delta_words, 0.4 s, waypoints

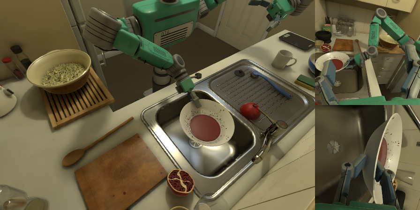R 192 576 468, 52 58 -63, 5 -76 -65, 6. L 403 262 672, -91 7 -40, -40 -39 83, 116. Base. Camera 808, 1 78 63, 100 -1 0

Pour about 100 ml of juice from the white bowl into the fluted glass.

R left 3 up 19 near 8 tipnear 1 close 6 L away 1 tipaway 0 B500500500
